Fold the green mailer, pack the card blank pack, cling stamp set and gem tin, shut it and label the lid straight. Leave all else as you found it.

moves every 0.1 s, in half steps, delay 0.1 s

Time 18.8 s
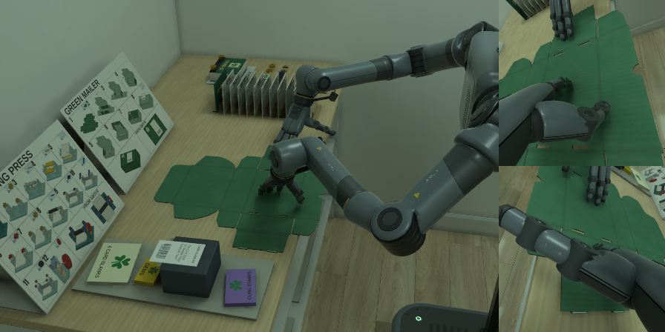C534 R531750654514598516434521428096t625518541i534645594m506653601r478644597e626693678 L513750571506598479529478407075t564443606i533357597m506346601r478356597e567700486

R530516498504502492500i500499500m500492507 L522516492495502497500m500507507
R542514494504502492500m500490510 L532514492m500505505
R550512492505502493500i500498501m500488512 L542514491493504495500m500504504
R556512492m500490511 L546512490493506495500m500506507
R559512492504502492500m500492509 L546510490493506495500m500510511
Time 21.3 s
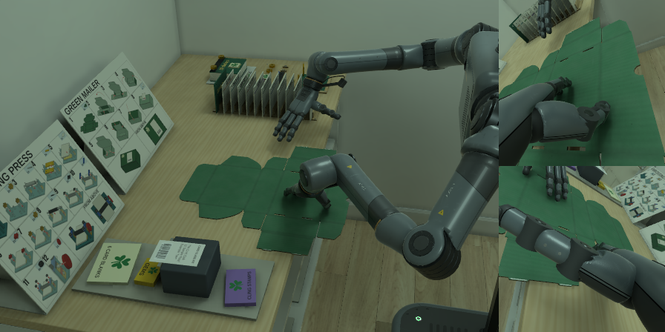C534 R534743668502600501429502430096t625518541i533642597m506654601r478644597e636690682 L530753567503600495525495403073t565443606i533357597m506350605r478356597e581703471

R430542504489500512500 L505516496507498533500t499501501m500500499
R433542504489500512500 L503514497505498535500m500495493
R433542504491500511500 L499512498505498537500t499502502m500494493
R435540500492502512500 L496512501505500535500t498502502
R448526473494500508500 L497506503502500522500
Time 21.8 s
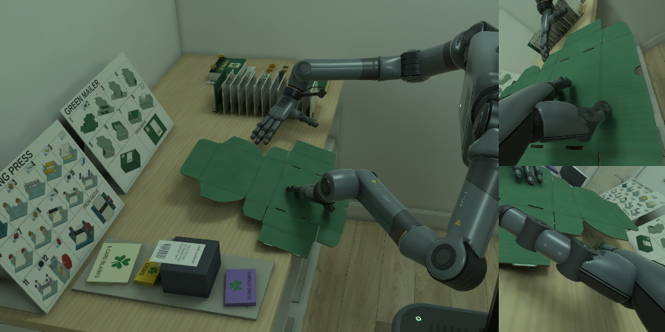C534 R515752670491599490430487430096t625518541i533643596m506653601r478644597e619695673 L530755567475597504525510404074t564443606i533357597m506347602r478356597e593708466

R465514443497498505500
R472506427498496504500
R473506424498496504500 Lt502498499m500498497
R471504425495494504500e479504478 Lt504498498m500495493
R474506431e479502478 Lt505497497
